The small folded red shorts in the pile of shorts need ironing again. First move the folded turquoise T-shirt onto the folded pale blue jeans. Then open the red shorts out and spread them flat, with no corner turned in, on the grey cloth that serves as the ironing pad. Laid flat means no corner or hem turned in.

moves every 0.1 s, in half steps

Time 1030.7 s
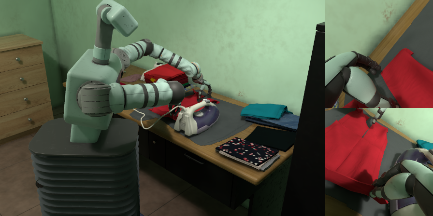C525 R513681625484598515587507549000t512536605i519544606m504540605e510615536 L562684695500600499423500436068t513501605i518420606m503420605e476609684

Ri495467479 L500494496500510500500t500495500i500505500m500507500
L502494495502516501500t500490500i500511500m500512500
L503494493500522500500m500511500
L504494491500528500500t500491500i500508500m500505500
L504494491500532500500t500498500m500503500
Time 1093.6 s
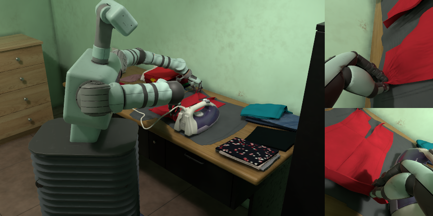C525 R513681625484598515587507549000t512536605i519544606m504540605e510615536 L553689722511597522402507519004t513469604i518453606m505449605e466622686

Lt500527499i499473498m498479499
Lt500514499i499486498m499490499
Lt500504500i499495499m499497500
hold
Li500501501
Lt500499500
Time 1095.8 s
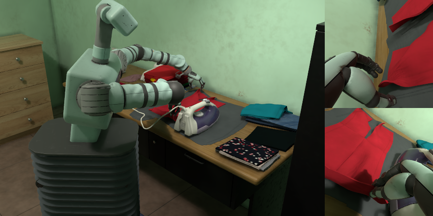C525 R513681625484598515587507549000t512536605i519544606m504540605e510614536 L553682721511597522402507519048t513491605i518430606m503430605e464617688

L501468474498500504500
L504470467498502505500
L503474470
L501480478497500503500
L500486487
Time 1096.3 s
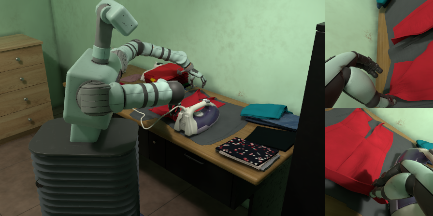C525 R513681625484598515587507549000t512536605i519544606m504540605e510614536 L554676715507598519402504520048t513491605i518430606m503430605e463610688

hold
hold
L497500492495502502500
L494506484488502503500
L492512479483504503500
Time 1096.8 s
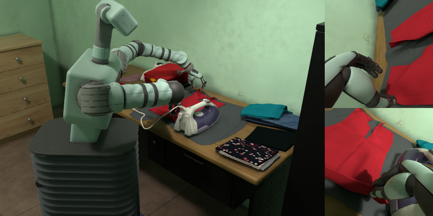C525 R513681625484598515587507549000t512536605i519544606m504540605e510614536 L553678712506599513402503521048t513491605i518430606m503430605e463611688

L490518478478504505500
L490520478478504505500
L491518481482504505500
L493516486490502502500
L497516492496500500500
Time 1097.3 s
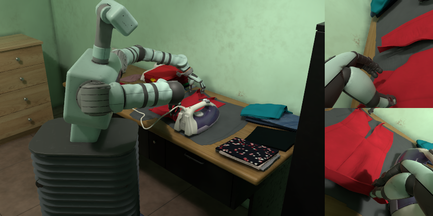C525 R513681625484598515587507549000t512536605i519544606m504540605e510614536 L551684707502600497403503523048t513491605i518430606m503430605e465618687

L497516497
L496516498e511512496
L496514498
L499512497
L499510497
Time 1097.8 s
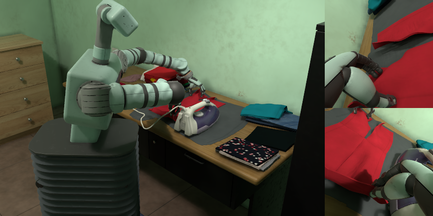C525 R513681625484598515587507549000t512536605i519544606m504540605e510615536 L552689707502600497403503523048t513491605i518430606m503430605e466621686

L496506498
hold
hold
hold
Lt500501500
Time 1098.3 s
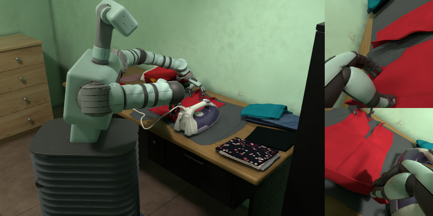C525 R513681625484598515587507549000t512536605i519544606m504540605e510615536 L551690707502600497403503523047t513490604i518430606m503430605e467622686

Ri495467479 Lt500503500i500498500m500498500
L499498497t500509500i500493500m500492500
Lt500516499i500488500m500487500
L502498496t500517499m500488500
L503498497t500515498
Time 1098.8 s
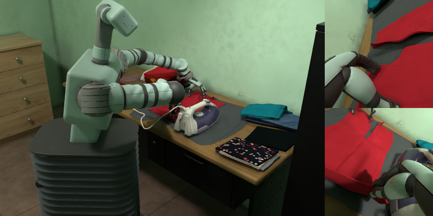C525 R513681625484598515587507549000t512536605i519544606m504540605e510615536 L552690707502600497403503523072t513503604i518419606m503419605e467622686

L503498497t500511498
L502498496m500498500
L502496496t500503500
L503496497t500495501i500501500m501500500
L503498497t500486503i500505501m500503500
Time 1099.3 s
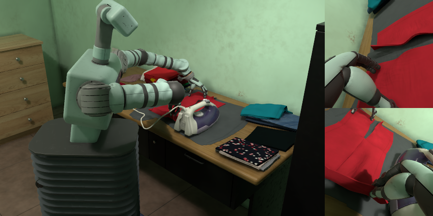C525 R513681625484598515587507549000t512536605i519544606m504540605e510615536 L554690707502600497403503523079t513509603i518419606m504417605e469623685

L504496495t500477503i500510501m500506500
Lt501466501i499518501m500510500
Lt502464498i499520500m500511500
L499494497t500509498i500490499m500496500
L499486497t499524497i501483498
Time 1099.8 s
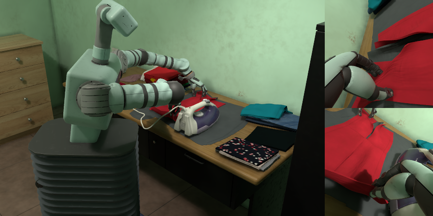C525 R513681625484598515587507549000t512536605i519544606m504540605e510615536 L554689707502600497403502523045t513485606i517430607m504425606e469623685

L499476497t499532496i501480498
L499466497t500514498i501493499
L497464501503496499500t500502500i500499500
L498466504506490501500
L498470510511482501500t500496501
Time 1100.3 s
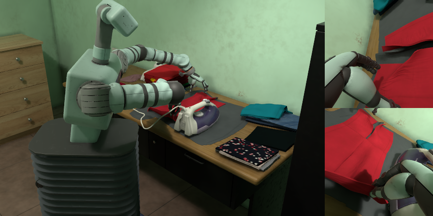C525 R513681625484598515587507549000t512536605i519544606m504540605e510615536 L555682708502600501402502518073t513505604i518418606m503419605e467617687

L499472517514476498500t500498500
L500474520517474497500
L501472518519472498500
L500476513514476498500
L499480511510482498500
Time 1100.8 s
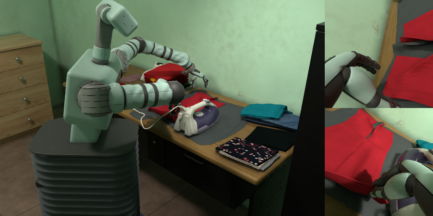C525 R513681625484598515587507549000t512536605i519544606m504540605e510615536 L555676714502599515400503495072t513503604i518418606m503419605e465607688

L499488506507490499500
hold
hold
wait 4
L496496498500498500500
L494498499502494501500
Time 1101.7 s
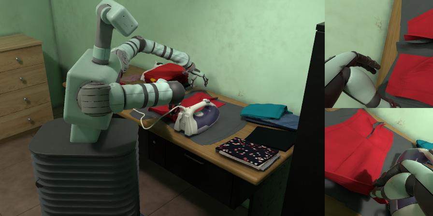C525 R513681625484598515587507549000t512536605i519544606m504540605e510615536 L555676715502598517400503492072t513503604i518418606m503419605e465605688

L489500499502488501500
L483504503503478503500
L478508505505470504500
L477510507505466504500
L477510507505466504500
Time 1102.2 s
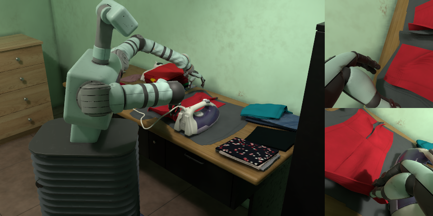C525 R513681625484598515587507549000t512536605i519544606m504540605e510615536 L551678716495598520405501470072t513503604i518418606m503419605e465604688

L475512506505466504500
L474510508505466502500
L477510507505466502500
L477510507505468504500
L482512505505476504500
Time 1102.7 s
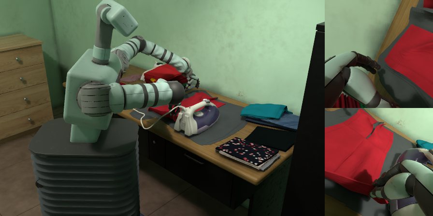C525 R513681625484598515587507549000t512536605i519544606m504540605e510615536 L544682719485597521419500442072t513503604i518418606m503419605e466605688

L488516501504486502500e517514497
L494518499502492501500
L496516498
L497518497
L499516497
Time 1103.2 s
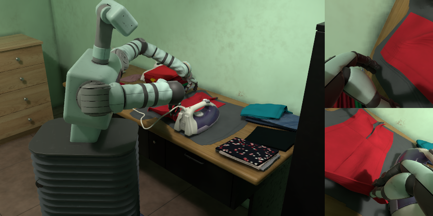C525 R513681625484598515587507549000t512536605i519544606m504540605e510615536 L543688719482596521423499436072t513503604i518418606m503419605e468609687

L498512499
L496508498
L495502498
L493498501
L489498506i500501500
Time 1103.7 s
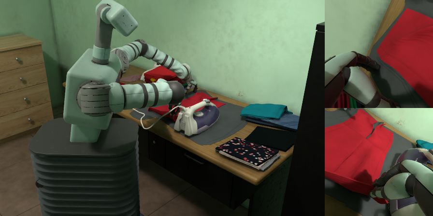C525 R513681625484598515587507549000t512536605i519544606m504540605e510614536 L543691720482596521423500436072t513503604i518418605m503419605e468610687

L486498507
L486498507
L485496509
L483496508
L483498508i500501500
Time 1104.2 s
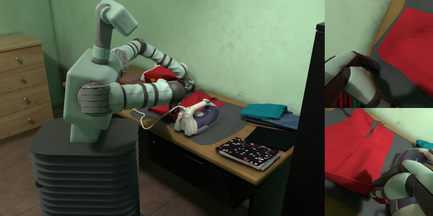C525 R513681625484598515587507549000t512536605i519544606m504540605e510615536 L539691722482596521423500436072t513503604i518418605m503419605e466608687

L486498507
L489496506
Ri495467479 L489496504i500501500
Li500501500
L496490498
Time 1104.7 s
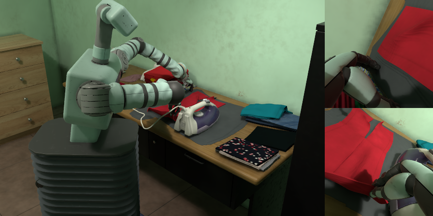C525 R513681625484598515587507549000t512536605i519544606m504540605e510615536 L537691724482596521423500436072t513503604i518419605m503419605e465607688

L499482497
L502472495
L503464493
L506460487498502499500i500499500
L511456481497504497500
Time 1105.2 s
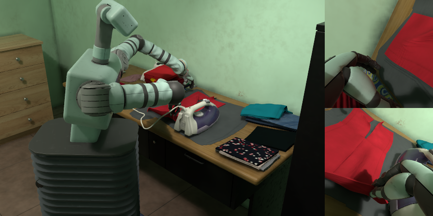C525 R513681625484598515587507549000t512536605i519544606m504540605e510614536 L538684723482596521423499437071t513503604i518419605m503419605e464603688

L516454474495506496500
L520452470492506494500
L521452468492506494500
L522454466492508494500
L516464474494506495500
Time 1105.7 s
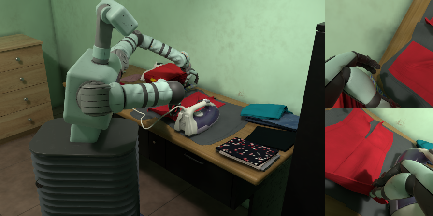C525 R513681625484598515587507549000t512536605i519544606m504540605e510615536 L544672715488598515419499442072t513503604i518418605m503419605e462597688

L510472483497504497500
L505484489498502499500
hold
hold
hold
hold
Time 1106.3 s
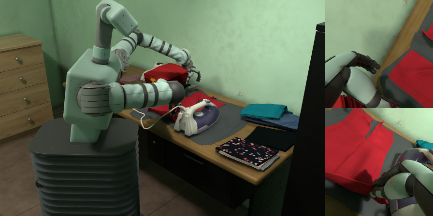C525 R513681625484598515587507549000t512536605i519544606m504540605e510615536 L546669713490598514418499443072t513503604i518418605m503419605e462596687

L498500495499506497500
L498506490499514497500
L498512486498522499500
L499518482496530498500
L498520481495532498500
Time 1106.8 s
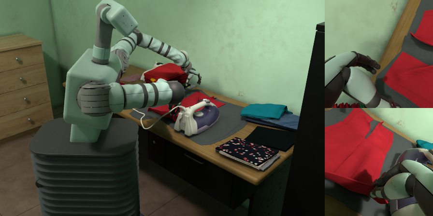C525 R513681625484598515587507549000t512536605i519544606m504540605e510615536 L546673710493599513410499457072t513503604i518418605m503419605e461596688

L498520481495532498500
L498520479495532498500
L500518480495530496500
L500520480497530497500
L498520479496530498500
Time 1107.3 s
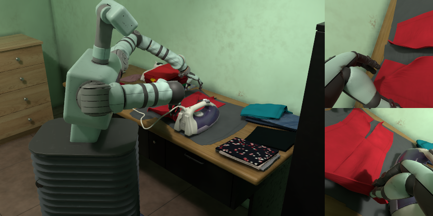C525 R513681625484598515587507549000t512536605i519544606m504540605e510615536 L547679705499599510401501486072t513503604i518418605m503419605e461598688

L499518484496526498500
L499518488498520499500
L499516493499512497500
L496514494
L497514497
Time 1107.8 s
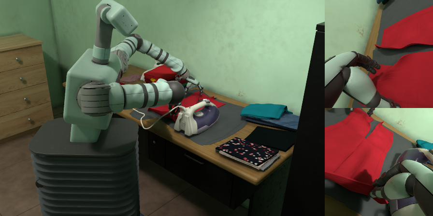C525 R513681625484598515587507549000t512536605i519544606m504540605e510615536 L547685703502600508400502501072t513503604i518418605m503419605e461603688

L497514497
L499514497
L499512497
L497510497
L496506498502500501500
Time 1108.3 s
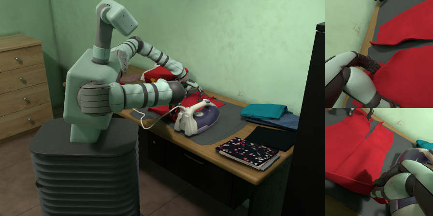C525 R513681625484598515587507549000t512536605i519544606m504540605e510615536 L547690703502600508400502501072t513503604i518418605m503419605e462606688

hold
L499498497
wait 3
Lt500501500i500499500m500498500
L499498497t500507499i500493499m500493500
L501498498t500509498i500492498m500492500
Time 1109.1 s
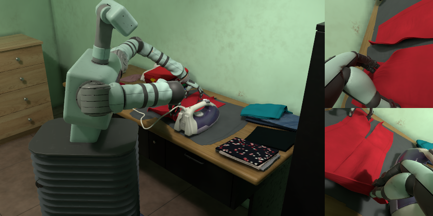C525 R513681625484598515587507549000t512536605i519544606m504540605e510615536 L547690703501600509400501501075t513505604i518416605m503417605e462607688

L503498497t500508498i500492498
L503498497499500497500t500506498i500497499
L502498496t500504498i500500501
L502498496
Lt500501499i500502501
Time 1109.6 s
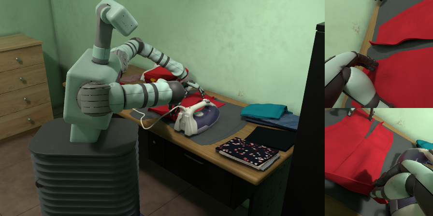C525 R513681625484598515587507549000t512536605i519544606m504540605e510615536 L548691703502600508400502501080t512513602i518410604m503411605e463608688

L501496498t501499500
Lt503498501
L499490497t503496501m500498500
L499484497t503496501
L499476497t501497502m500499500
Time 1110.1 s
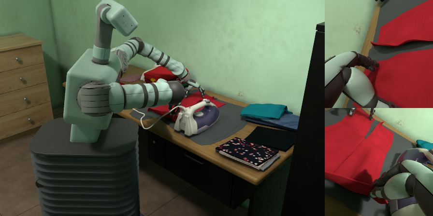C525 R513681625484598515587507549000t512536605i519544606m504540605e510615536 L548689703502600508400502501080t515510602i518411604m503410605e463607688

L499468497t499500501m500501500
L500464496
L502466495501502498500t498500500
L513470491501508498500
L526472487503516497500t499500500
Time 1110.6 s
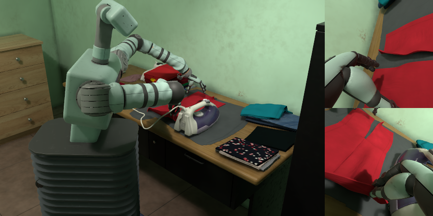C525 R513681625484598515587507549000t512536605i519544606m504540605e510614536 L551681702504600509400503505080t513510603i518411604m503411605e462603688

Ri495467479 L536476484503520497500e524518496
L541478482503522497500
L542476480504522495500
L540476481502522495500
L531480486502518496500
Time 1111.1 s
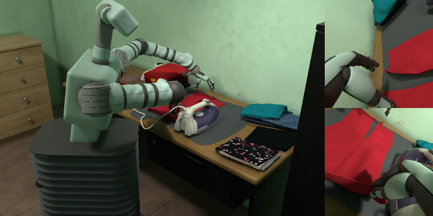C525 R513681625484598515587507549000t512536605i519544606m504540605e510615536 L562676698509599510404506526080t513510603i518411604m503411605e468609687

L520486489502512496500
L510490492502508496500
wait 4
L498496499
hold
L498496499
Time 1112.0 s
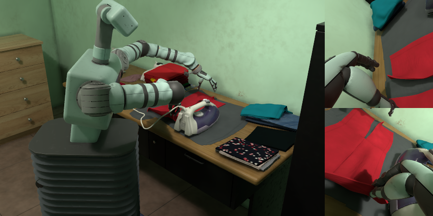C525 R513681625484598515587507549000t512536605i519544606m504540605e510615536 L565675697511599510405507530080t513510603i518411604m503411605e470611686

hold
hold
L499496497502502501500t500498501i500505501m500503500
L499496497502504501500t500493501i500511501m500508500
L502498496501508503500t500489501i500514501m500512500
L504500495501512503500t500489501i500512500m500512500
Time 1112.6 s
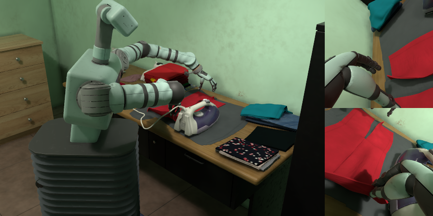C525 R513681625484598515587507549000t512536605i519544606m504540605e510615536 L566675697510599511406506535069t513503604i518424606m503420605e471612686

L507502494502512501500t500491500i500511500m500512500
L506502496502512501500t500494499i500511500m500512500
L504500495501514503500t500496498i500511500m500512500
L504500495501514503500t500493499i500512500m500512500
L505502494502514501500t500489500i500506500m500512500
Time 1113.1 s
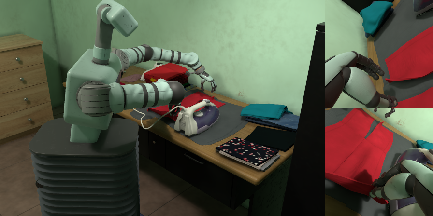C525 R513681625484598515587507549000t512536605i519544606m504540605e510615536 L568677696510599510412504546040t513492604i518440606m503438605e475617684

L506502496502512501500t500488500i500506500m500505500
L506500496502512501500t500489500m500505500
L505500494502514501500t500498499i500505499m500502499
L505500494501514503500t501485496i499512496m500508497
L504502495501512503500t500497500i500500499m500501500
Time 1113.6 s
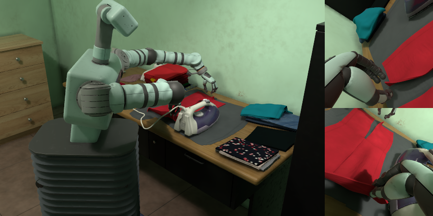C525 R513681625484598515587507549000t512536605i519544606m504540605e510615536 L570678695509599510418502557016t513477603i517450604m503447604e481620681

L504502495502512501500i500497501
L504502495502512501500t500499501i500498501m500499501
L504500495501512503500t501484495i500510497m500505498
L502502495501510503500t499500500i500499500m500499500
L501506494502506501500
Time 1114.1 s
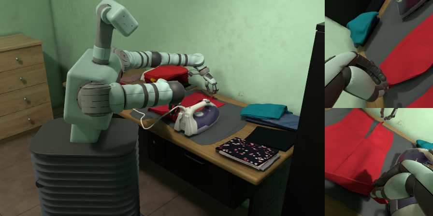C525 R513681625484598515587507549000t512536605i519544606m504540605e510615536 L572680695509599510425500566009t513470602i518450604m503447604e487623676

L499508497
L497510497
L497510497
L497510497
L497510497
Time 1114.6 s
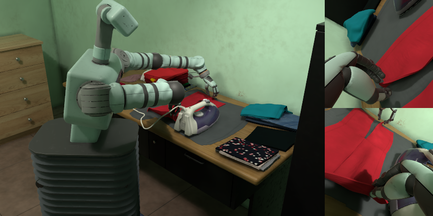C525 R513681625484598515587507549000t512536605i519544606m504540605e510615536 L572685694509599510425500566019t512477604i518445605m503444605e489625675

L497510497
L497510497
L497506497
L497502497
hold
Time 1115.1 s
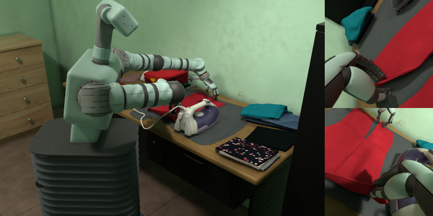C525 R513681625484598515587507549000t512536605i519544606m504540605e510615536 L572688695509599510425500566019t512477604i518445605m503444605e491627673

hold
hold
hold
hold
L494494495
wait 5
Li500499500
Lt501496500i500504500m500505500
